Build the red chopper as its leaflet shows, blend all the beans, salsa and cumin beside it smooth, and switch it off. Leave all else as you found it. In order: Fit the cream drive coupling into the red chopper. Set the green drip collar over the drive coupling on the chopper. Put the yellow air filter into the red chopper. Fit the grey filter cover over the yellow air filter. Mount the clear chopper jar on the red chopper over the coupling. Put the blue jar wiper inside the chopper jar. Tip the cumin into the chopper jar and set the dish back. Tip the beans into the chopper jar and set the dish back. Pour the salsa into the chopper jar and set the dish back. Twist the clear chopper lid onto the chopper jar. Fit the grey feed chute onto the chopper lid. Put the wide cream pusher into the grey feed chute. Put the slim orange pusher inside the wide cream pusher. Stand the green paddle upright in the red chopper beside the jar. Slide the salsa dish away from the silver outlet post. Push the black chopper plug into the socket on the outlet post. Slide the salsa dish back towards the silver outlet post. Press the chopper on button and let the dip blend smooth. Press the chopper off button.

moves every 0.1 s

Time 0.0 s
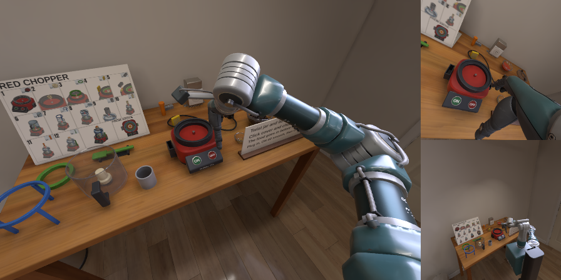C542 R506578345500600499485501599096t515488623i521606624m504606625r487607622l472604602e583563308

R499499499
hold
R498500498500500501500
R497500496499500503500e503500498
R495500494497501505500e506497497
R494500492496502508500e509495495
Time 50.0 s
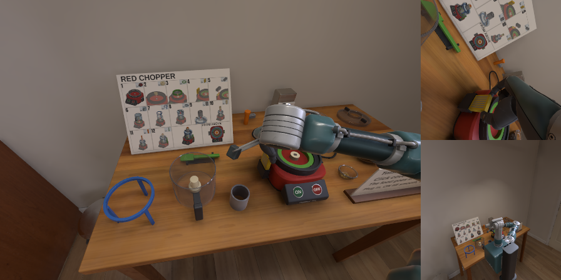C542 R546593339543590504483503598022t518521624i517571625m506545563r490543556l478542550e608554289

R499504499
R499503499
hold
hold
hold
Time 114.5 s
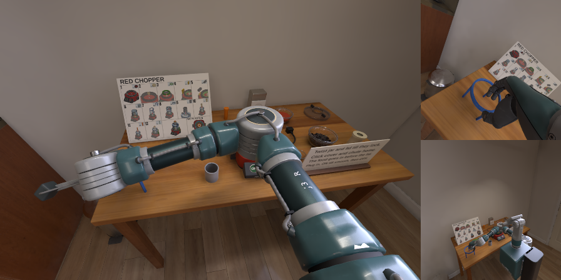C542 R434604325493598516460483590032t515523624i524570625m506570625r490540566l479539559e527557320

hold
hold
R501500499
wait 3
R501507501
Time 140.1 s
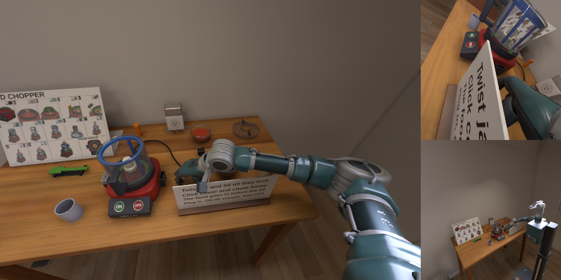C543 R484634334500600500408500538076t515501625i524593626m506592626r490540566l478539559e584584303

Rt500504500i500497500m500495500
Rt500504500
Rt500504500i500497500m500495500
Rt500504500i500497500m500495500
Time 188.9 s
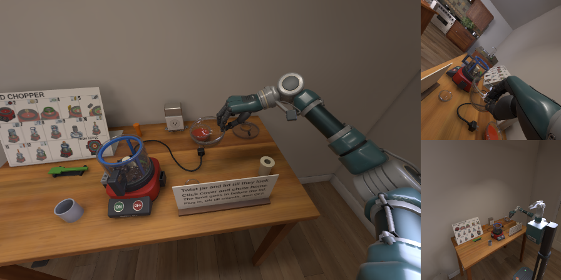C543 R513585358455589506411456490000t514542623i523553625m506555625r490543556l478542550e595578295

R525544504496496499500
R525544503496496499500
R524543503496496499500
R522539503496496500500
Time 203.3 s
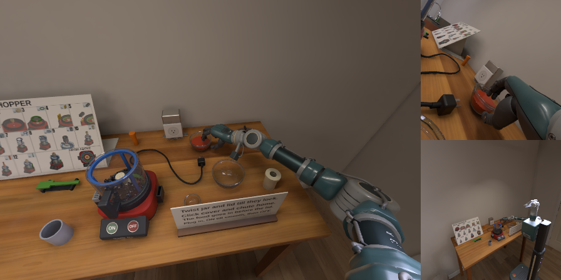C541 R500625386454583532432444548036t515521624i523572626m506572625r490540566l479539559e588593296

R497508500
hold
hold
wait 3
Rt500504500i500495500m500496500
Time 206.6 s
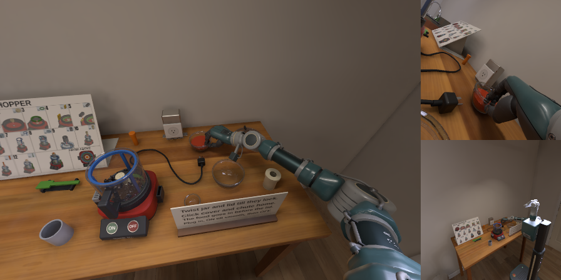C541 R500626386454583532432444548000t515537623i524551626m505552625r490541557l478541552e588594296

R499475499t505535481i494479490m499482489
R499472499t506539477i493477488m499480487r500501499l500501499e506483505
R499473498t507543473i492475486m498478485r500502499
R499479498t508545470i492474485m497476483
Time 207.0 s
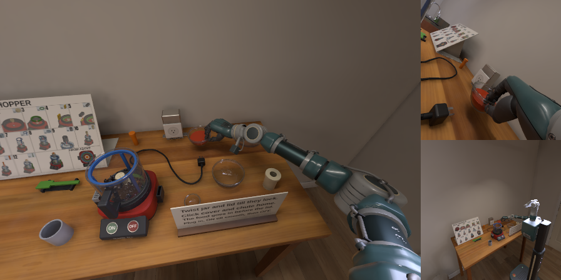C541 R500616386455583532432444548000t515537623i524550625m507552625r490542556l478542551e590587298

R499485498i492475485
R499492498
hold
hold
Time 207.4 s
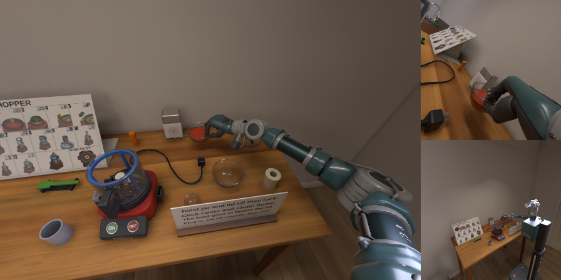C541 R500613386454583532432444548000t514538623i524550625m507552625r490543555l478542551e591585298

hold
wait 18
Rt510544471m497475482
hold
hold
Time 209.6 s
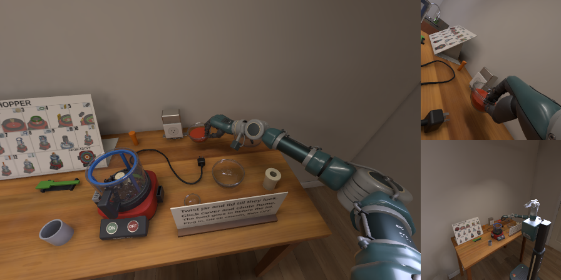C541 R500613386454583532432444548000t515538623i524550625m506552625r490543555l478542551e591585298

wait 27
Ri492476486m497474481
hold
hold
hold
hold
hold
hold
hold
hold
hold
hold
hold
hold
hold
hold
hold
hold
hold
hold
hold
hold
hold
hold
hold
R498493497
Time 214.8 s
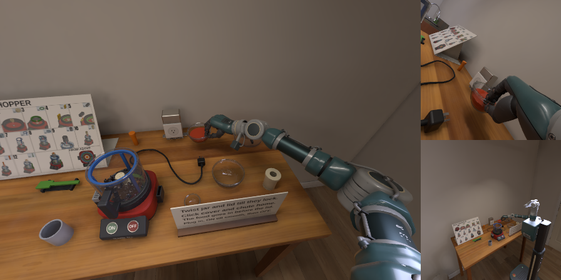C541 R500613386454583532432444548000t515538623i524550625m506552625r490543555l478542551e591585298

R496485495
R493473493500499501500
R491464490500498501500
R490456488500497500500
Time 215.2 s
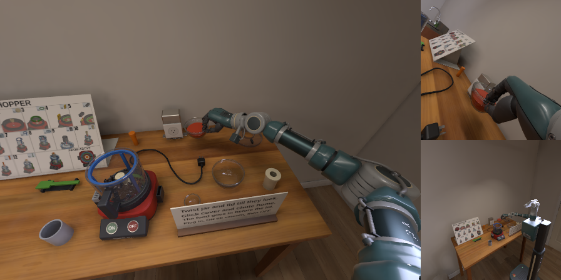C541 R497602383453583531432444547000t515538623i524550625m506552625r490543555l478542551e592581299

R489454487500497500500
R489454488t511544471m497474480e501479506
R489456488499498501500e500479506
R488458486
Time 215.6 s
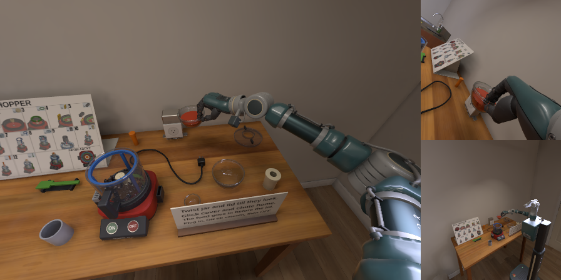C541 R493584379452583529431444545000t516538623i524550625m506552625r490543555l478542551e592573301

R486462484500497501500
R483467481500497501500
R481472479499497501500
R478477476499496501500
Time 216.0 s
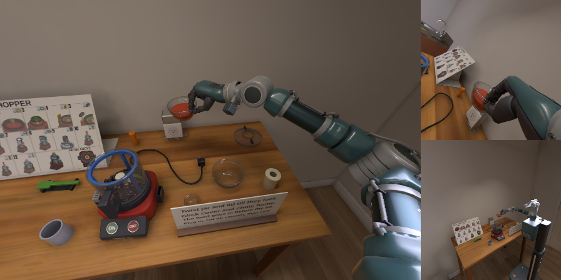C541 R486572372451583526429444543000t516537623i524550625m506552625r490543555l478542551e591567304

R476482473499494501500
R473488470499493501500
R471493468498493501500
R470497468498493501500e490499507
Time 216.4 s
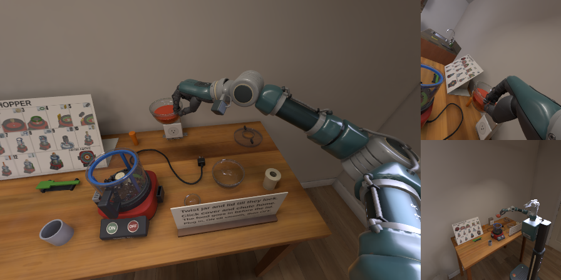C541 R475568361448583520426444538000t517537623i524550625m506552625r490543555l478542551e588566306

R470499468498493502500e490498507
R470500467499493502500
R469501466499493502500
R467502465499493501500
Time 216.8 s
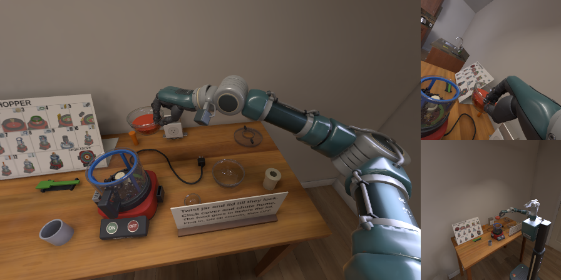C541 R463568348444582513424443532000t517537623i524550626m506551624r490543555l478542551e583565310

R467504464499493501500
R475503471502495499500
R485501482507497497500t508544471
R493499490511499495500
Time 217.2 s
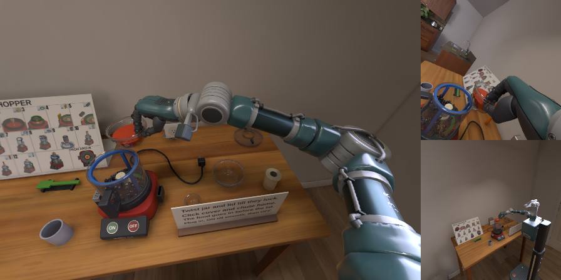C541 R455569339445583512421444526000t517537623i524550626m506551624r490543555l478542551e577565313

R496498494513500494500
R497497495514500493500
R497497495515500493500
R497498494515500493500
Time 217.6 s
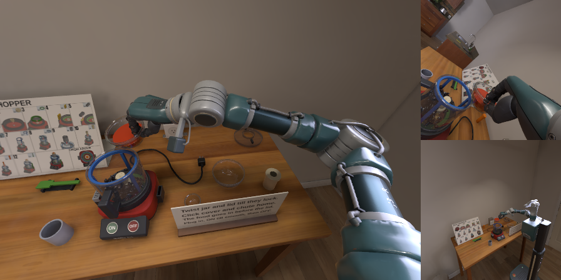C541 R454569338455584530415449514000t517537623i524550626m506551624r490543555l478542551e575562314

R497497494514500493500
R497497495513500493500
R497497495511500494500
R498498496508500496500
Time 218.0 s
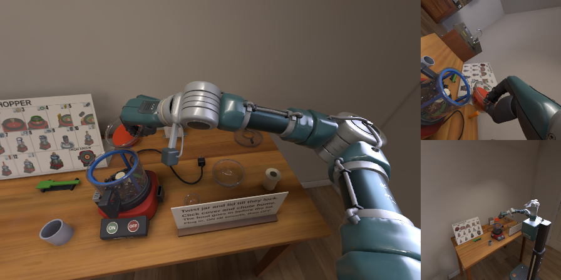C541 R454568337462582544411456506000t517537623i524550626m506551624r490543555l478542551e573558316

R499498496505500498500
hold
hold
hold
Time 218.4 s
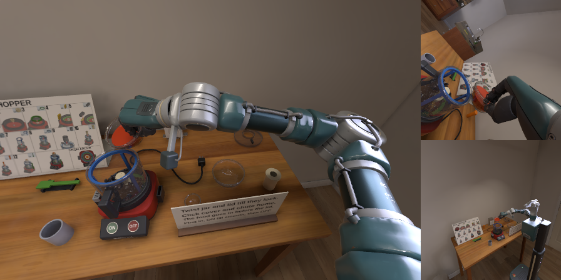C541 R454568337464581546410457505000t517537623i524550625m506551625r490543555l478542551e572558316

hold
hold
hold
hold
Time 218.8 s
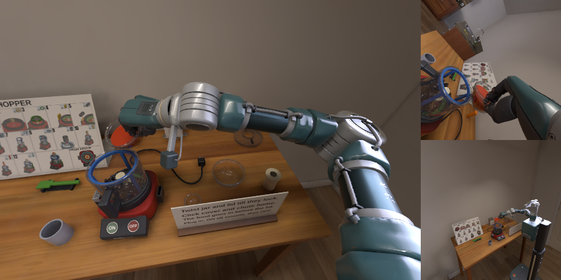C541 R454568337463581546410457505000t517537623i524550625m506551625r490543555l478542551e572558316

hold
hold
Rt507544471m497476482
hold
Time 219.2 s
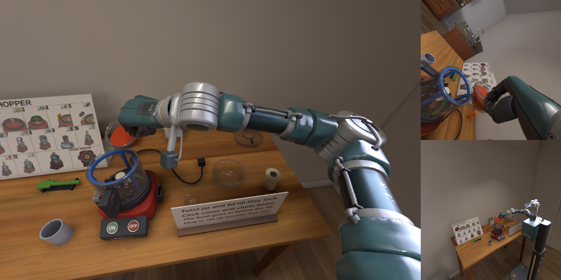C541 R454568337463581546410457505000t516537623i524550625m506552625r490543555l478542551e572558316

hold
hold
hold
hold
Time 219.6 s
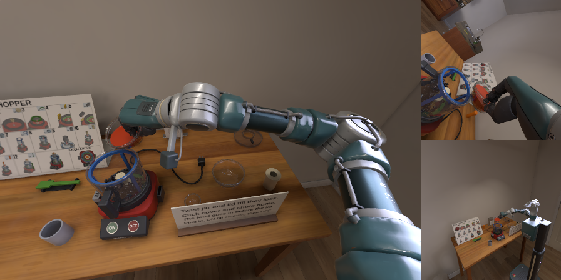C541 R454568337463581546410457505000t516538623i524550625m507552625r490543555l478542551e572558316

hold
hold
hold
hold
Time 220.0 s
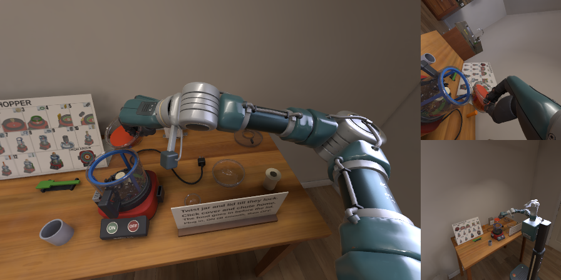C541 R454568337463581546410457505000t516538623i524550625m507552625r490543555l478542551e572558316

hold
hold
hold
hold
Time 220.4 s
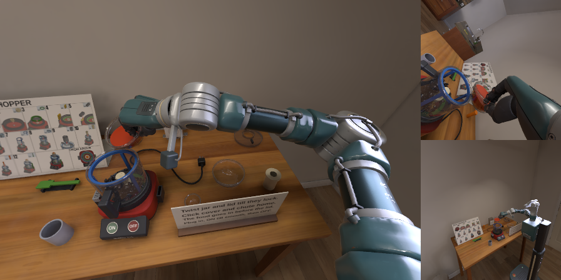C541 R454568337463581546410457505000t516538623i524550625m507552625r490543555l478542551e572558316

hold
hold
hold
hold
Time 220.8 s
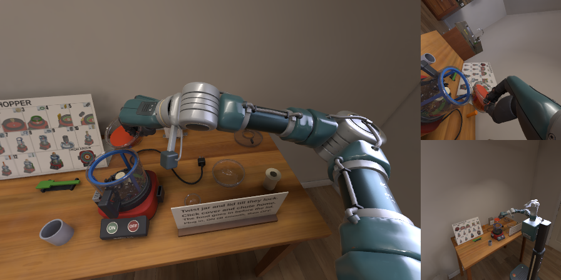C541 R454568337463581546410457505000t516538623i524550625m507552625r490543555l478542551e572558316

hold
hold
hold
hold
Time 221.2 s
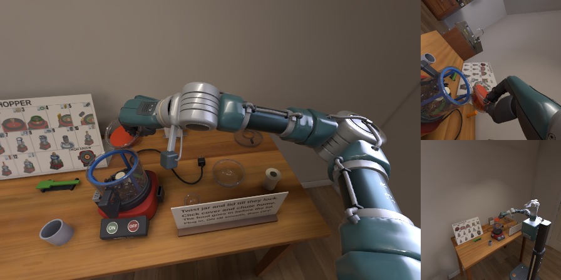C541 R454568337463581546410457505000t516538623i524550625m507552625r490543555l478542551e572558316

hold
hold
hold
hold
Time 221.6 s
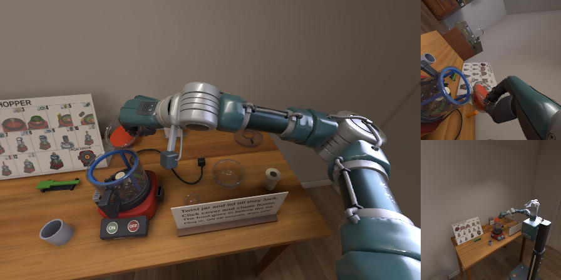C541 R454568337463581546410457505000t516538623i524550625m507552625r490543555l478542551e572558316

hold
hold
hold
hold
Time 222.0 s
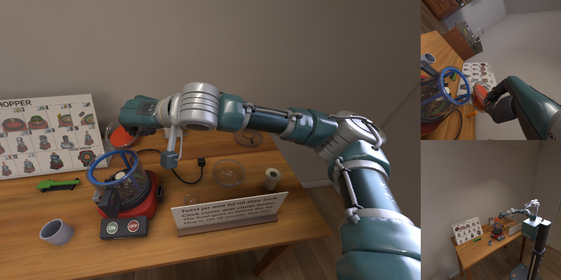C541 R454568337463581546410457505000t516538623i524550625m507552625r490543555l478542551e572558316

hold
R498499496505501498500
R497500494510501497500e496495503
R496500492513500496500
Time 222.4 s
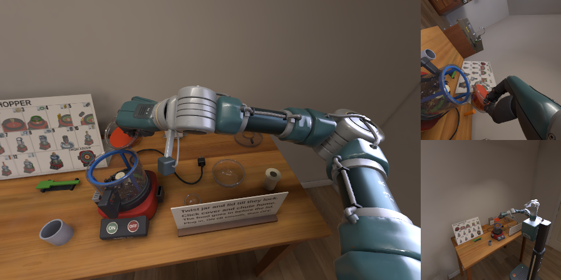C541 R453568336466578553409459502000t516538623i524550625m507552625r490543555l478542551e571557316

R497500492513500495500
R497500492512501495500
R497501492512501496500
R497501493512500495500
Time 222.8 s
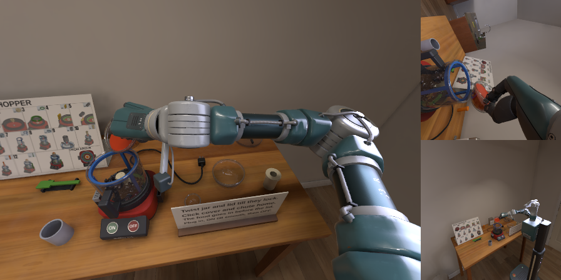C541 R452568334472570565406466496000t516538623i524550625m507552625r490543555l478542551e568555318

R497501493512500495500
R496500492512500494500
R495501492512500494500
R495500493512500494500
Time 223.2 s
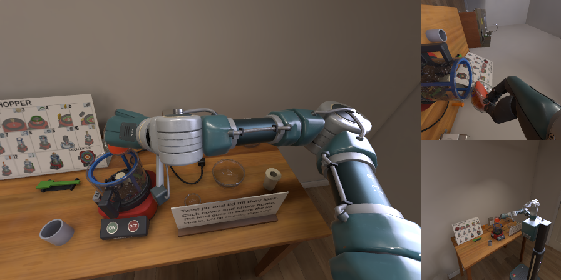C541 R451568332478561576403475491000t516538623i524550625m507552625r490543555l478542551e564554319

R496501492512500494500
R496501492512500494500
R496501492512500495500
R496501492512500495500
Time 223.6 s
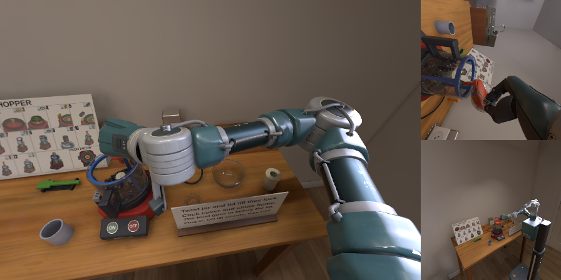C541 R450568330482551584402484488000t516538623i524550625m507552625r490543555l478542551e559552320

R496500491512500494500
R495500491512500494500
R495500492511500494500
R496501492511500494500e486492501
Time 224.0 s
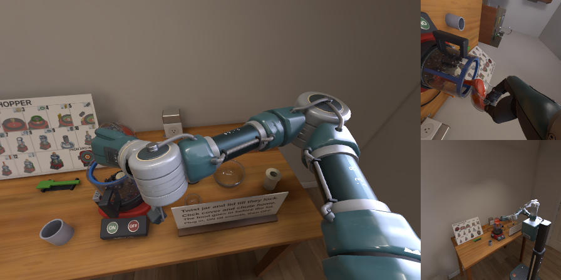C541 R449568328486537592401496486000t515538623i524550625m507552625r490543555l478542551e554549321

R496500492512500495500e487490501
R496500491512500495500
R495500491512500494500t508547469i490474485m497475484
R495500491512501494500
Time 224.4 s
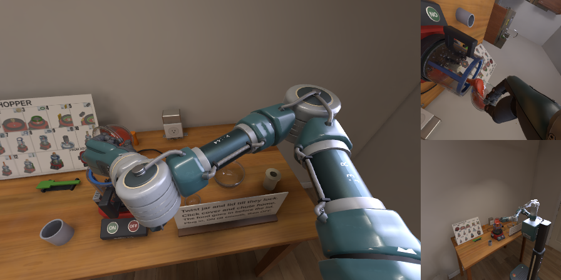C541 R448568325488522597401506487000t515538623i524549625m507553626r490543555l478542551e548545322

R495501491512501494500
R495501491511500494500m497473482
R495500491511500494500
R496501491512500494500
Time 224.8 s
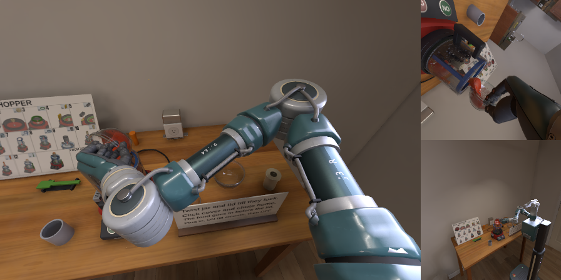C541 R446568322490508599402517489000t514537623i524548625m507553626r490543555l478542551e540543322

R495502491512500494500
R495503491512500494500
R495503492512500494500
R496503492512500494500
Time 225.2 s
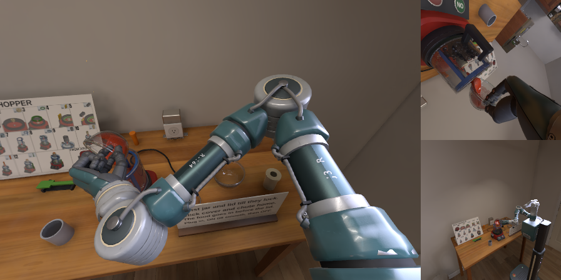C541 R445568319490492599404527492000t514537623i524548625m507553626r490543555l478542551e533541321

R496503492511500495500
R496504491511500495500
R496504491512500494500e481492495
R496504492512500494500
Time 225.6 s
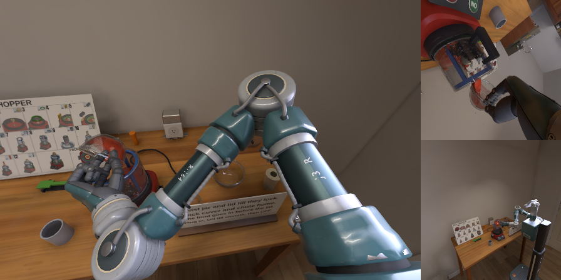C541 R443569316488478597407536497000t514537623i524548625m507553626r490543555l478542551e526539320

R496504493512500494500
R496504493512500494500e486505498
R496504493512500494500e489513500
R496505493511500494500e491519501
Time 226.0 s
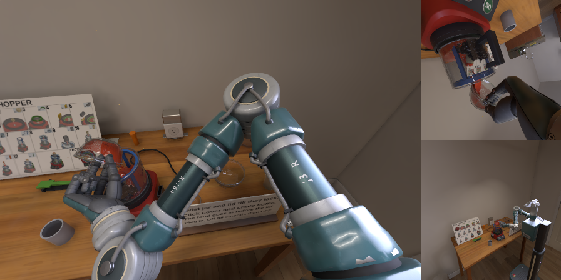C541 R442570314486464592410544503000t514537623i524547625m507553626r490543555l478542551e520539319

R497505493511500495500e494518502
R498503495507500497500e495512500
hold
hold
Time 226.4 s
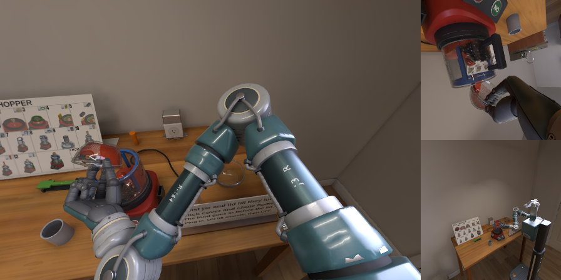C541 R441572312484457589412547507000t514537623i524547625m507553626r490543555l478542551e518544319

hold
hold
hold
hold
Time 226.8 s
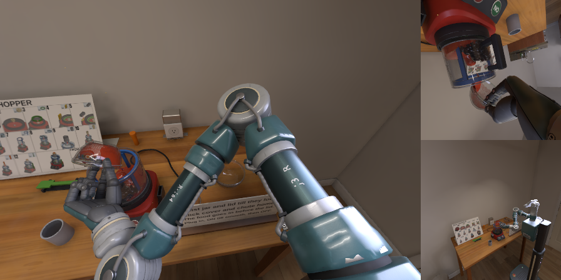C541 R441572312484457589412547507000t514537623i524547625m507553626r490543555l478542551e518544319

hold
hold
hold
hold
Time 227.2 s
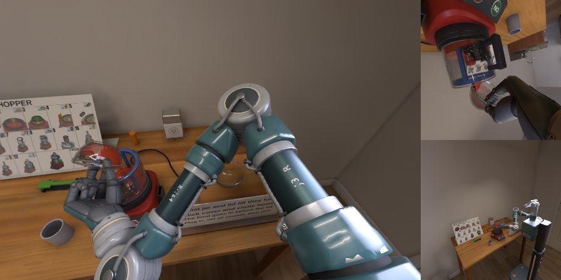C541 R441572312484457589412547507000t514537623i524547625m507553626r490543555l478542551e518544319

hold
hold
hold
hold
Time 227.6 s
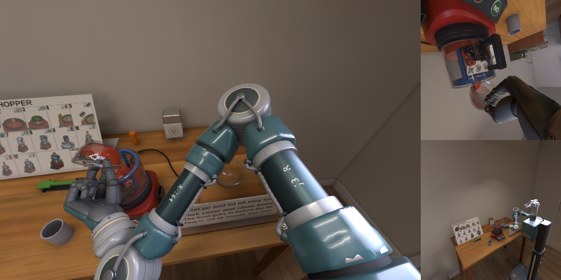C541 R441572312484457589412547507000t514537623i524547625m507553626r490543555l478542551e518544319

hold
hold
hold
hold
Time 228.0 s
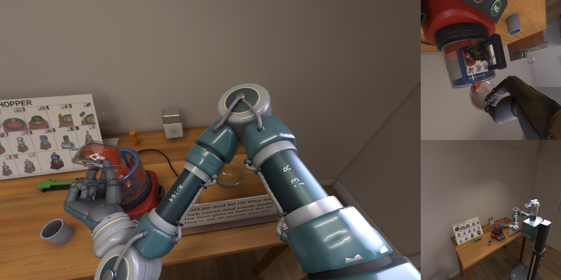C541 R441572312484457589412547507000t514537623i524547625m507553626r490543555l478542551e518544319

hold
Rt509548468
hold
hold
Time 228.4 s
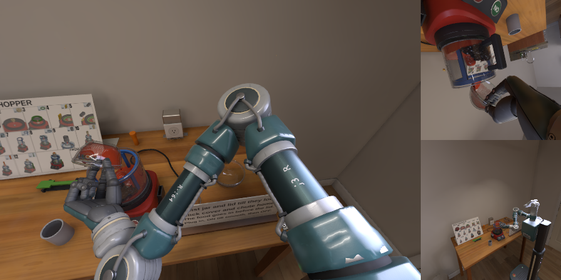C541 R441572312484457589412547507000t513537623i524547625m506553626r490543555l478542551e518544319

hold
hold
hold
hold
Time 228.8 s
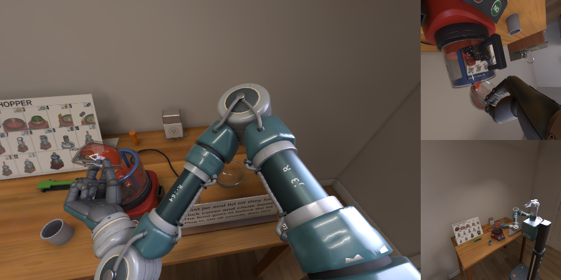C541 R441572312484457589412547507000t513537623i524547625m506553626r490543555l478542551e518544319

hold
hold
R501500498
hold
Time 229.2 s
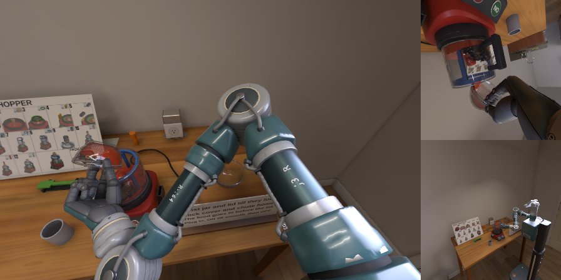C541 R441572312484457589412547507000t513537623i524547625m506553626r490543555l478542551e518544319

hold
hold
hold
hold
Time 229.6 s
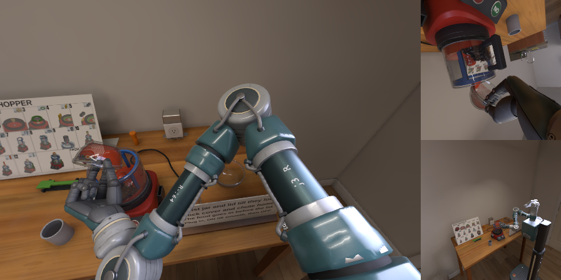C541 R441572312484457589412547507000t513537623i524547625m506553626r490543555l478542551e518544319

hold
R500499499
hold
hold
